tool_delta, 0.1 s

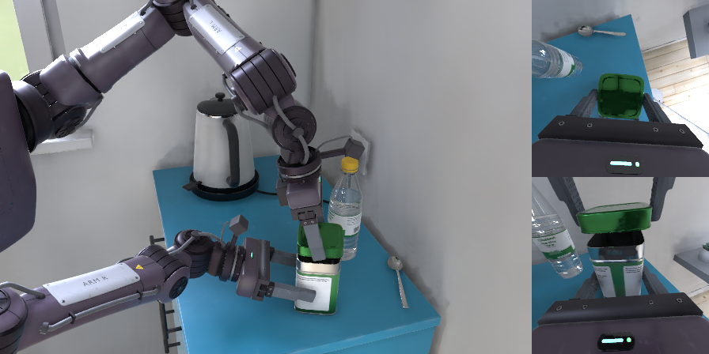R 76 565 659, 97 26 -1, -1 0 -100, 74. L 91 470 656, 26 97 -2, -10 0 -100, 81. Camera 614, 0 48 88, 100 -1 0

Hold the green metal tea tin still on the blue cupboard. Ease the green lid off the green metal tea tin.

R499500500500500500486 L501499496500500500486
